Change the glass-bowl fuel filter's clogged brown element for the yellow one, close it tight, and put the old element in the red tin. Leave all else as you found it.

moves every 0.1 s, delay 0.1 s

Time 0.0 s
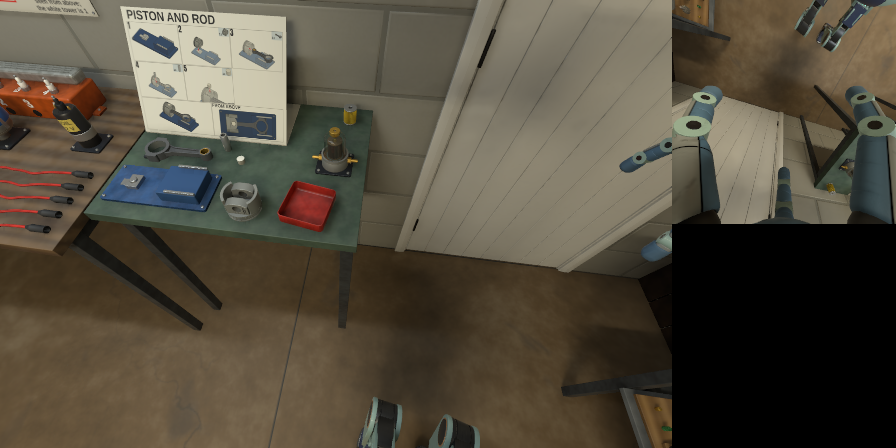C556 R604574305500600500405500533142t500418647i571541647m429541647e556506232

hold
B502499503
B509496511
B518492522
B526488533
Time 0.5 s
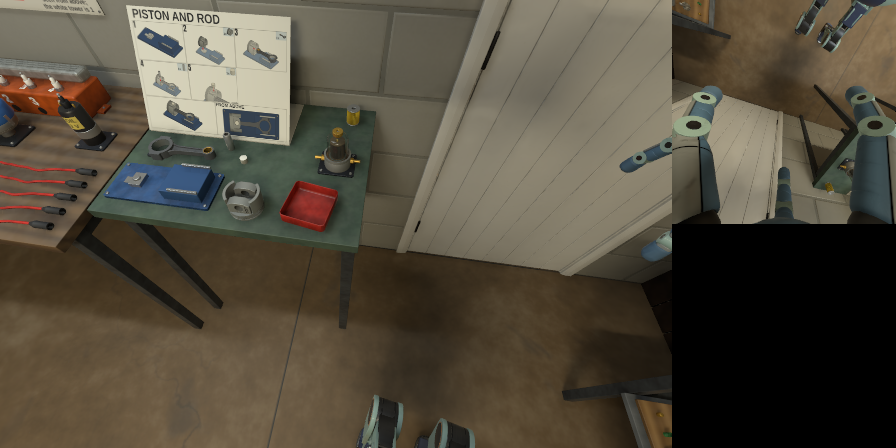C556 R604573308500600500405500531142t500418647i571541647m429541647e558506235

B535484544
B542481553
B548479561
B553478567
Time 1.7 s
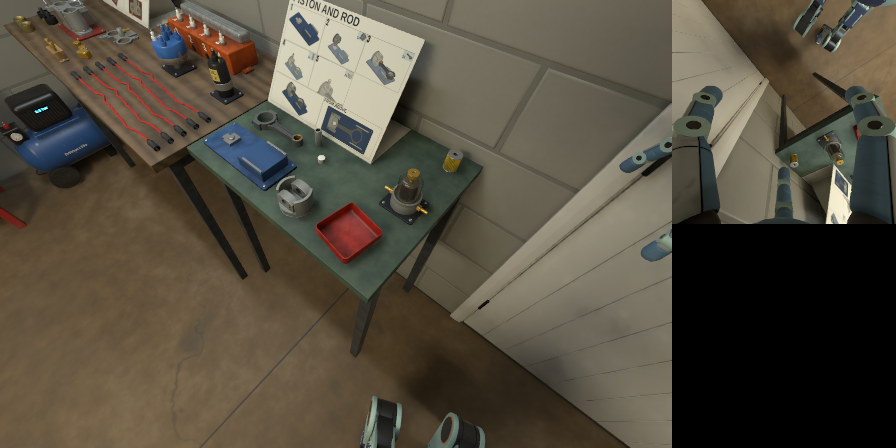C556 R605574312500600500404500528142t500418647i571541647m429541647e561507236

B544482556
B539483549
B531486539
B522489529
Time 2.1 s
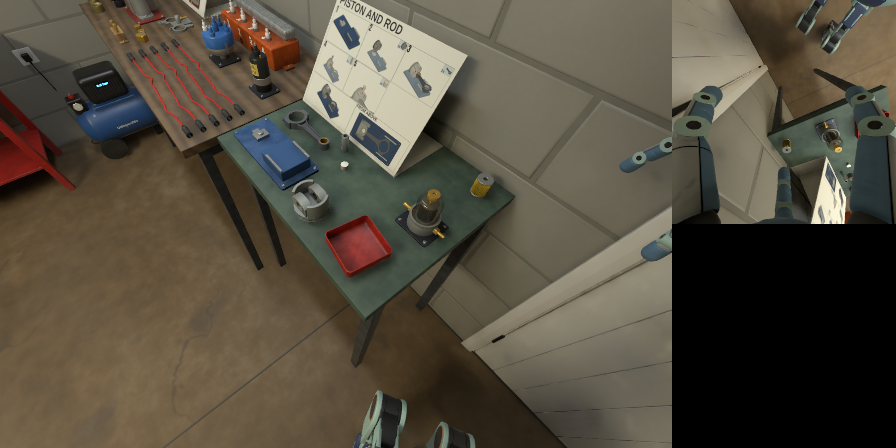C556 R605572308500600500404500530142t500418647i571541647m429541647e559504233

B513494518
B505498507
hold
hold
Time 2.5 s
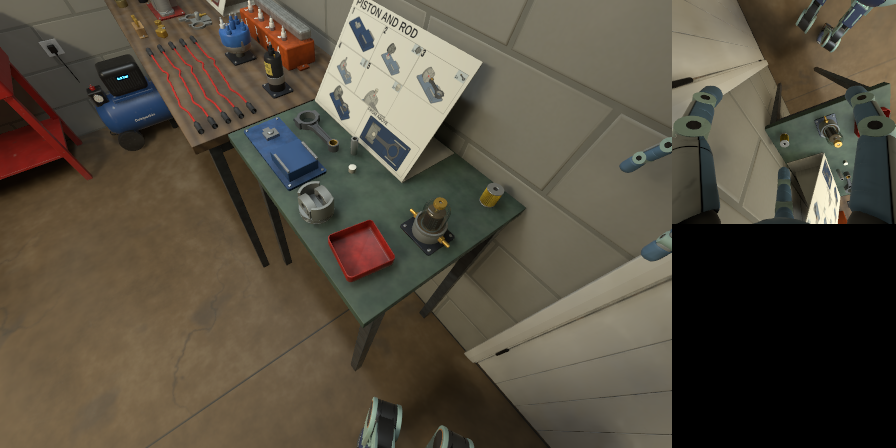C556 R601576305500600500406500534142t500418647i571541647m429541647e552508233

hold
hold
hold
hold
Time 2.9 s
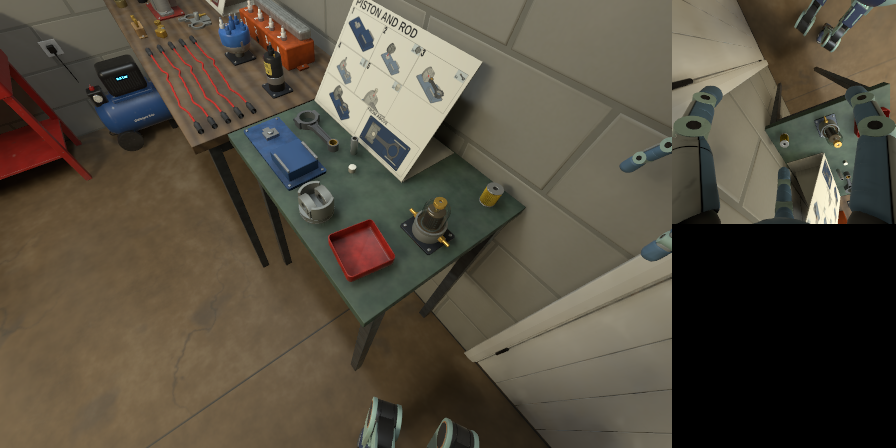C556 R601576306500600500406500533142t500418647i571541647m429541647e552508233

R496502503500504500500t500505500i495497500m505497500
R490505507500509500500t500512500i490494500m510494500
R481510514500518500500i490494500m510494500
R473514520500526500500t500510499i491495499m509495499
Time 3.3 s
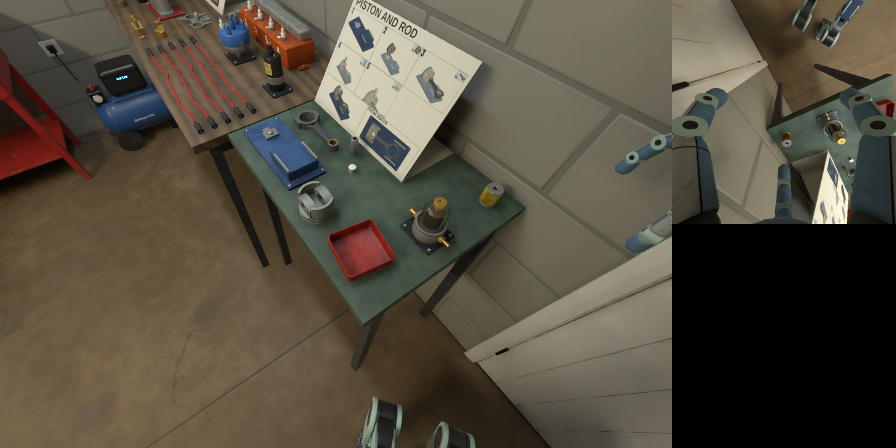C556 R597578309500600500412500547127t500428647i562536647m438536647e552509234

R467517525500532500500t500506500i491495500m509495500
R463519527501535500500t500505500i490495500m510495500
R461520529501537500500t500505500i490494500m510494500
R461520529501537501500t500507500i490494500m510494500
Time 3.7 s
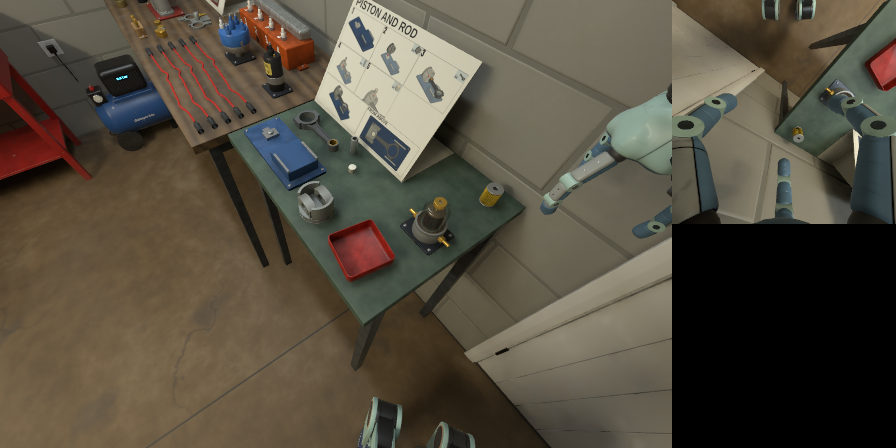C556 R581586321501600500446501584106t500436647i551530647m449530647e553510239

R462519529501537501500t500508500i490494500m510494500
R461520529501538501500t500508500i490494500m510494500
R461520528501537501500t500508500i490494500m510494500
R462519528501536501500t500508500i490494500m510494500
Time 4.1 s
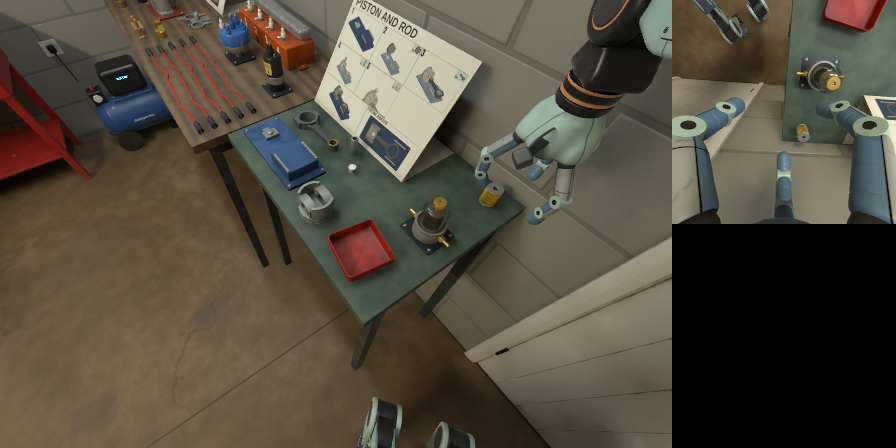C556 R564595333501600500500500600081t500445647i540523647m460523647e552513249

R466517526500534501500t500509500i489494500m511494500
R471515523500529501500t500510500i489494500m511494500
R478511516501521500500t500512500i495497500m505497500
R487507510501513500500t500512500i495497500m505497500
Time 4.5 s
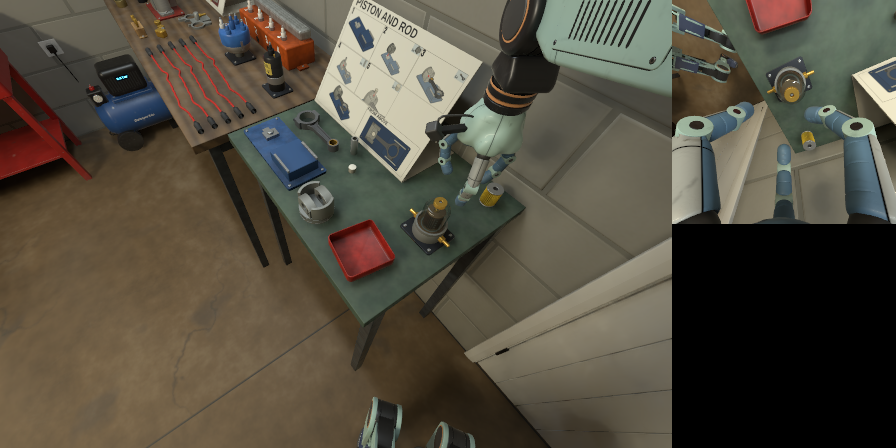C556 R554600341501600499541500591056t500457647i528516647m472516647e554515257

R494503504501506501500t500512500
Rt500504499i493496498m507496498
R500500500500500500500t500517494i476486489m524486489
Rt500505499i494497498m506497498
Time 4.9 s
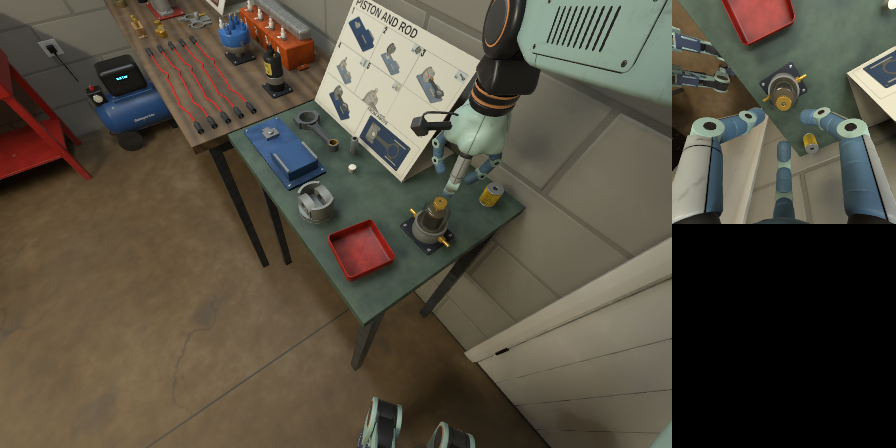C556 R549603344500600500546500589035t500469645i520511645m480511645e550518259

R500500500t500518494i483490491m517490491
Rt500496503i513507505m487507505
Ri512507505m488507505
hold
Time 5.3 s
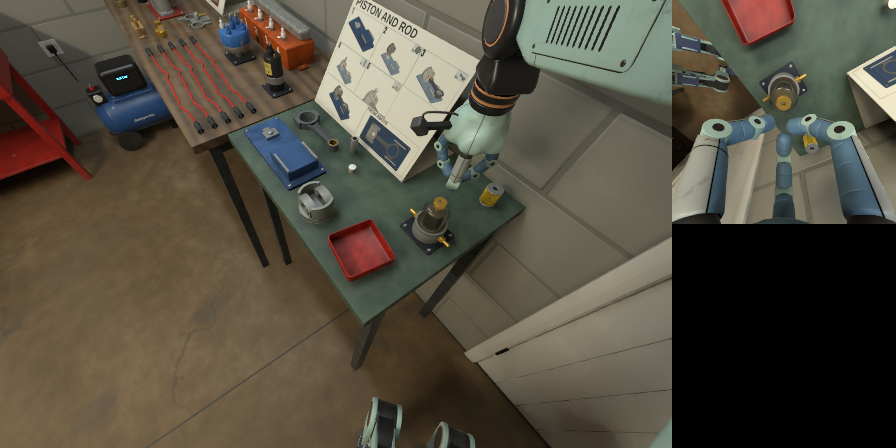C556 R549603344500600500546500589029t500475645i518510644m482510644e550518259

hold
hold
R500501500500508500500
R500503500500517500500
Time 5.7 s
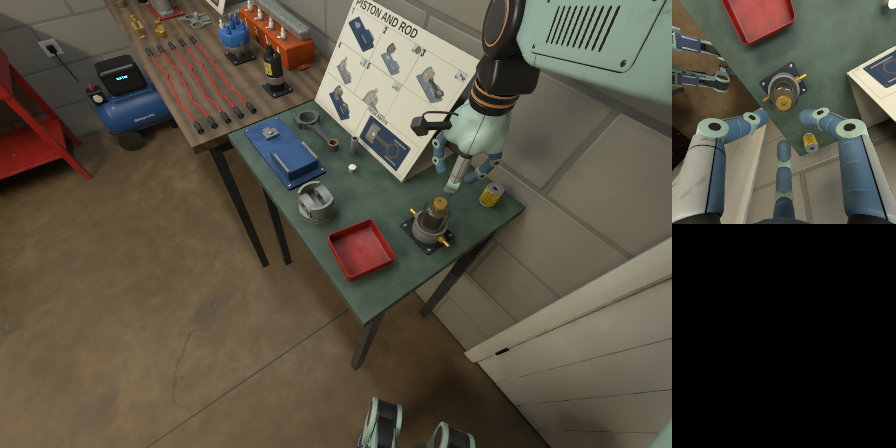C556 R549603344500600500550500586041t500472646i525514647m475514647e550518259

R500506500500530500500
R500508500500542500500
R500509500500549500500
R500509500501551500500
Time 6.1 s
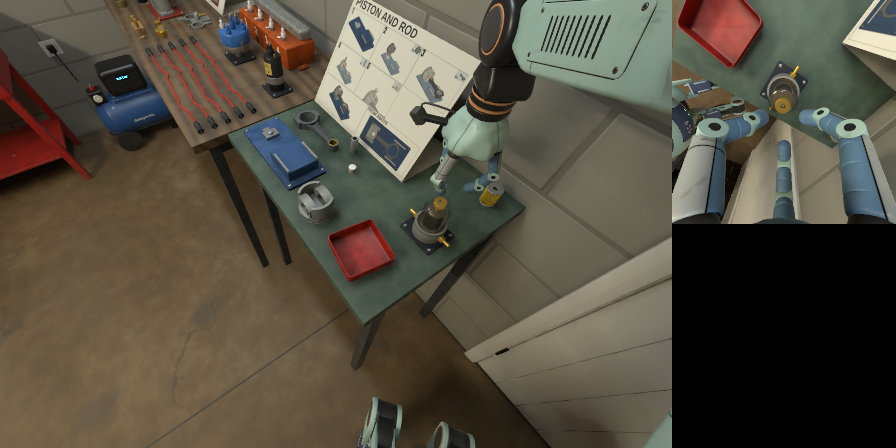C556 R549606344500600500589500545041t500472646i525514647m475514647e550519260

R499509500501553500500
R499509500500553500500
R500510500500553500500
R500510500500553500500
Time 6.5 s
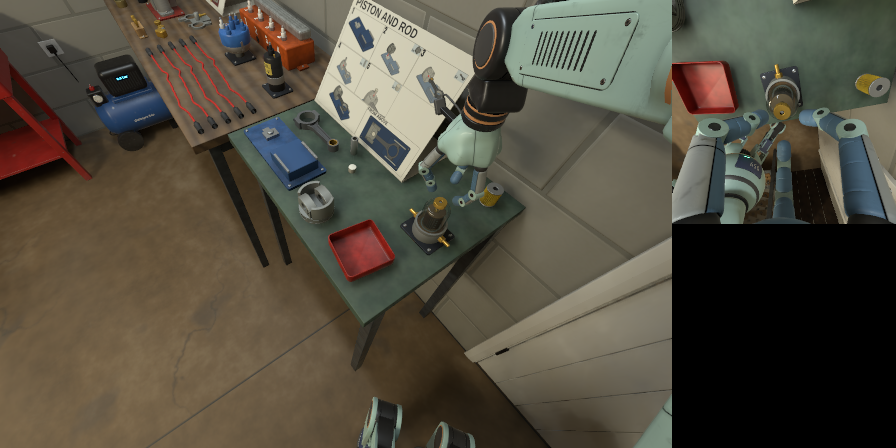C556 R549610344500600500594500467041t500472646i525514647m475514647e550519261

R500509500501552500500
R500508500501547500500
R500506500500535500500
R500504500500522500500
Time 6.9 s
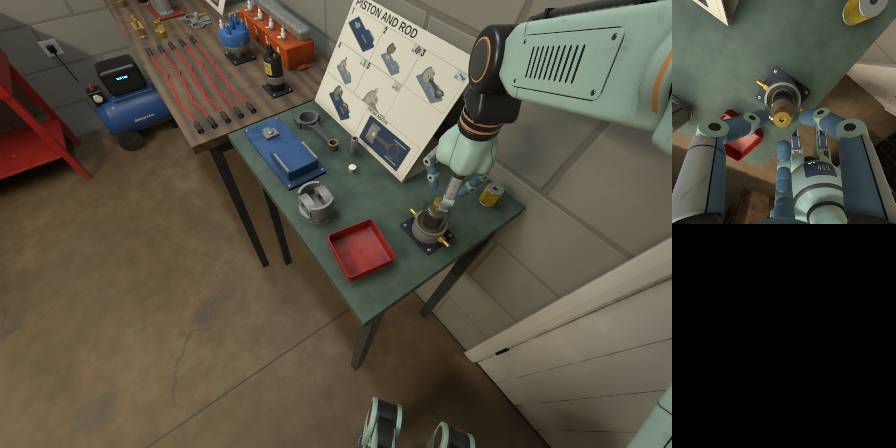C556 R549614344500600500553500415041t500472646i525514647m475514647e550520262

R500502500500511500500
hold
hold
hold
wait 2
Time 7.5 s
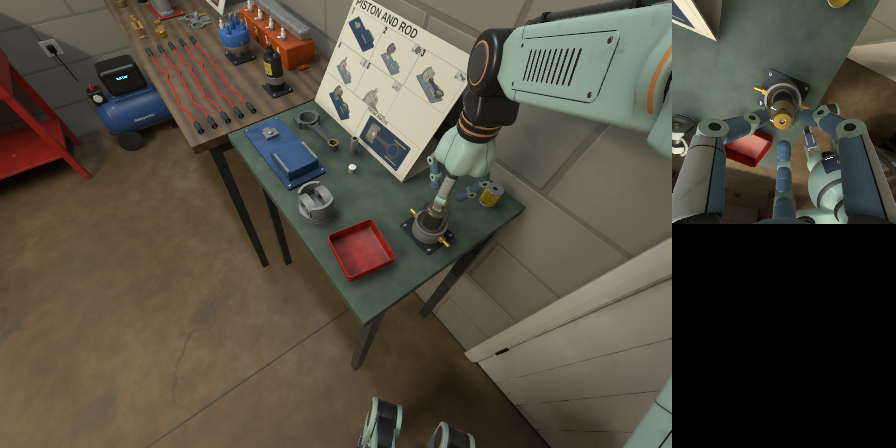C556 R549614344500600500544500410041t500472646i525514647m475514647e550520262

hold
R499505500
R498511500500499500500
R498513500
R499511500
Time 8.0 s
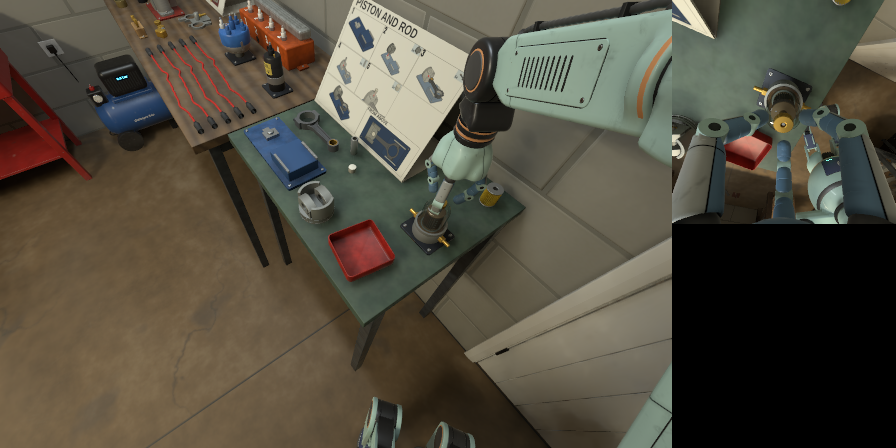C556 R548618344500600500545500411041t500472646i525514647m475514647e550521264

R500507500
hold
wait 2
Rt500505500i495497500m505497500
hold
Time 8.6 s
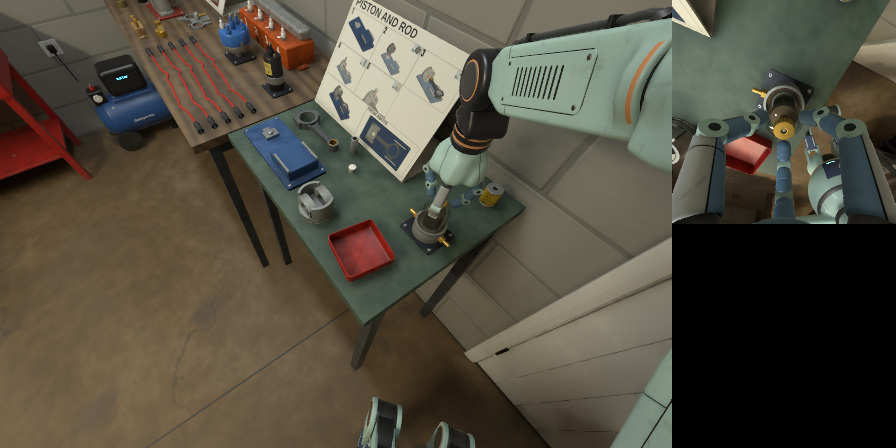C556 R548620344500600500545500411041t500472646i525514647m475514647e550521264

Rt500505500
Rt500505500i495497500m505497500
Rt500505500i495497500m505497500
Rt500505500i495497500m505497500
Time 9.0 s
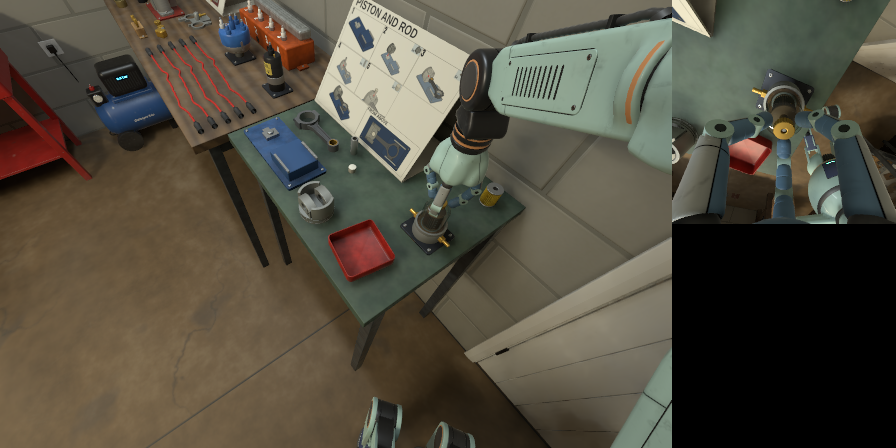C556 R548620344500600500545500411028t500478646i519511647m481511647e550521264

Rt500505500i495497500m505497500
Rt500501500i498499499m502499499
R500500500t500508496i489493494m512493494
Rt500516491i479488486m521488486
Rt500521488i473485481m527484481
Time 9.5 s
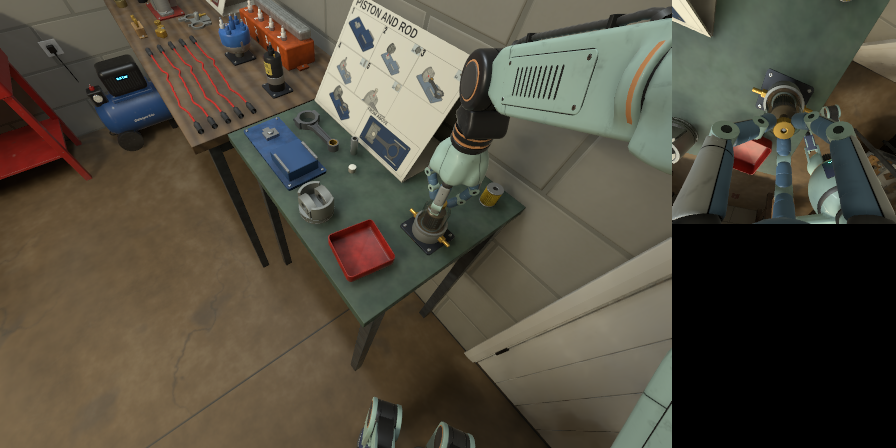C556 R548620344500600500545500411020t500482646i516509646m484509647e550521264

Ri474485482m527485482
R500499500500488500500
R500499500500466500500t500519490i475485483
R500499500500450500500
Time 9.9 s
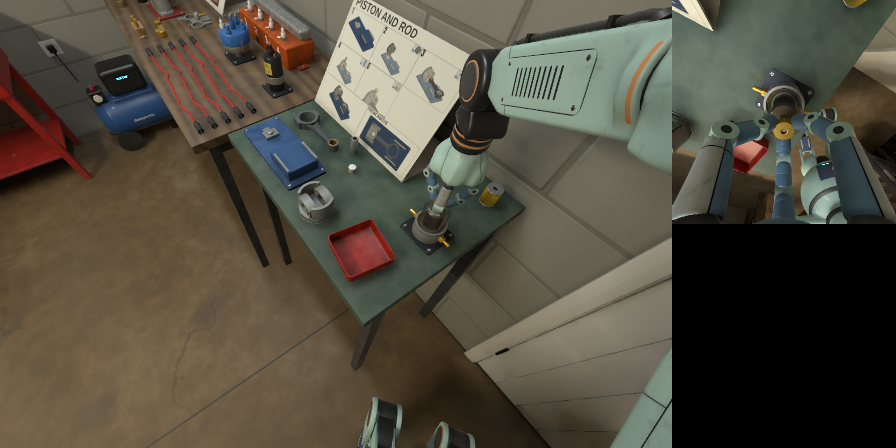C556 R552618342500600500565500424019t500483646i515509646m484509646e553519263

R500499500500445500500
R500499500500444500500
R500499500500445500500
R500499500500445500500
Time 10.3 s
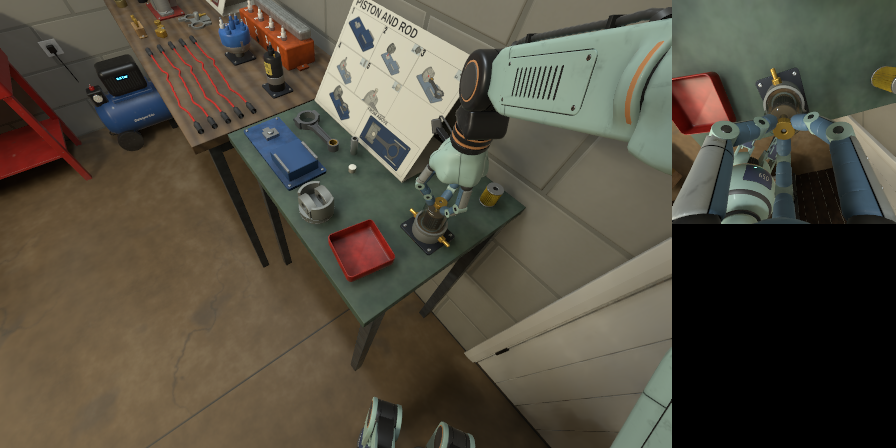C556 R552618342500600500600500496019t500483646i515509646m484509646e553519263

R500499500500445500500
R501499500500445500500
R501499500500444500500
R500499500500446500500
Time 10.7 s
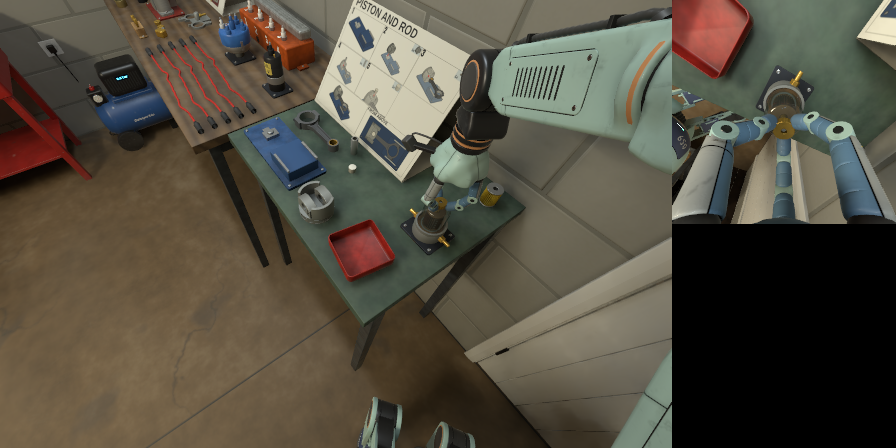C556 R552618342500600500570500572019t500483646i515509646m485509646e553519263

R500499500500446500500
R500499501500445500500
R500499501500445500500
R500499500500445500500
